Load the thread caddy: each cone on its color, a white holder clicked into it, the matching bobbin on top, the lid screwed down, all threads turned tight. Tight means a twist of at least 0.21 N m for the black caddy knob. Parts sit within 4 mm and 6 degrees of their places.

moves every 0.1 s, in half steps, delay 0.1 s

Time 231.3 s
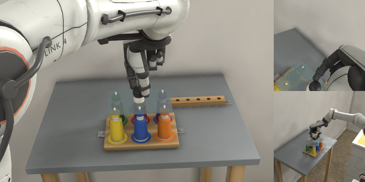C534 R493615432499600500478500598008t512546676i530588679m510563599r486559588l469558579e459532311

Rt511508498i494492498
Rt506499500i496500500
Rt503497500i498503500
Rt501496500i500504500
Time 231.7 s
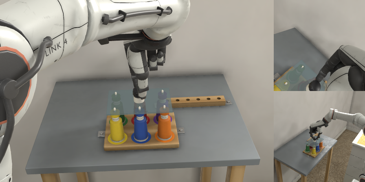C534 R494615432499600500478500598013t520543677i522591679m510563599r486559588l469558579e459532311

Rt497497500i503503500
Rt489500500i510499500
Rt483505500i516494500
Rt483510500i517491500
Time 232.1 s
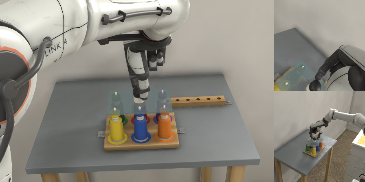C534 R493616432499600500478500598017t514540677i529594679m510563599r486559588l469558579e459532311

Rt490510499i510491499
Rt499510499i501491498
Rt506510499i495491498
Rt507509499i494491498
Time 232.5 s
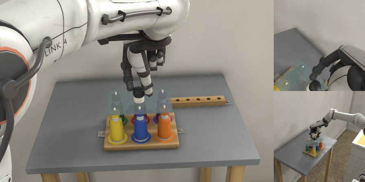C534 R493615432499600500478500598001t502551676i541584678m510563599r486559588l469558579e459532311

Rt508505500i495493498
Rt508504500i495494498
Rt510503500i494495498
Rt511503499i493495498
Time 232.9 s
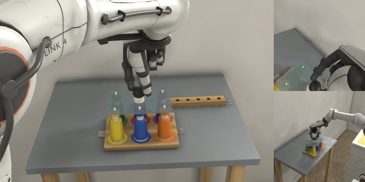C534 R493615432499600500478500598001t504551677i538585679m510563599r486559588l469558579e459532311

Rt513503498i492495497
Rt513504498i492494497
Rt512506498i492493497
Rt510507498i493492498
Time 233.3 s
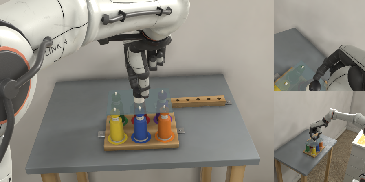C534 R493616432499600500478500598010t514545677i529590679m510563599r486559588l469558579e459532311

Rt508508498
Rt503498500i497501500
Rt501495500i499504500
Rt499495500i501504500
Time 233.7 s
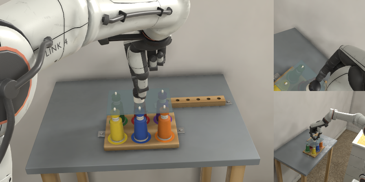C534 R493615432499600500478500598012t520543677i522591679m510563599r486559588l469558579e459532311

Rt493498500i508502500
Rt486503500i515497500
Rt482508500i517492500
Rt486510499i512491499
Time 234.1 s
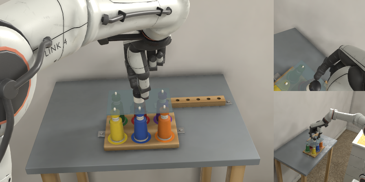C534 R493615432499600500478500598015t510541677i533592679m510563599r486559588l469558579e459532311

Rt495510499i504491499
Rt504510499i498491498
Rt508509499i495490498
Rt508505500i495493498
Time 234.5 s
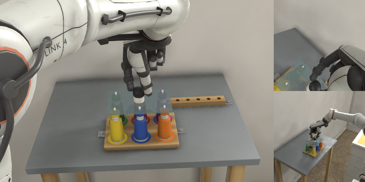C534 R493615432499600500478500598000t503553676i540582678m510563599r486559588l469558579e459532311

Rt507503500i495495498
Rt508503500i494496498
Rt510502499i494496498
Rt512502499i493496498
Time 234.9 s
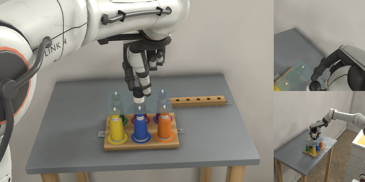C534 R493615432499600500478500598002t506551677i536585678m510563599r486559588l469558579e459532311

Rt513503498i492495497
Rt513505498i492494497
Rt512506498i493493498
Rt510508498i495492498
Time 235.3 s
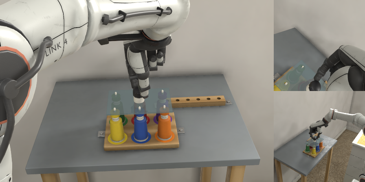C534 R493616432499600500478500598010t515545676i527589678m510563599r486559588l469558579e459532311

Rt505499500i496501500
Rt503496500i498503500
Rt501495500i500504500
Rt496497500i505503500
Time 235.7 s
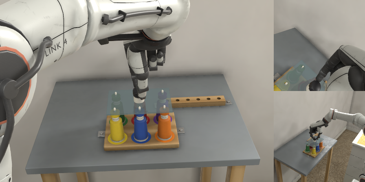C534 R493615432499600500478500598014t521542677i522592679m510563599r486559588l469558579e459532311

R500500498t488501500i512499500
Rt482507500i517494500
Rt483510500i515491500
Rt491510500i507491499
